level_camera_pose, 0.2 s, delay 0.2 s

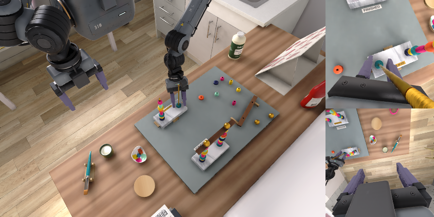R -234 462 350, 0 100 0, -77 0 -64, 94. L 27 831 556, 8 87 -49, -99 0 -16, 40. Base. Camera 894, -5 84 54, 100 6 0
R441616337500600500423500436094 L507708389508587451401500484040 B500500500

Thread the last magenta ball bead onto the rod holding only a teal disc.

L506704398509587451402500482040
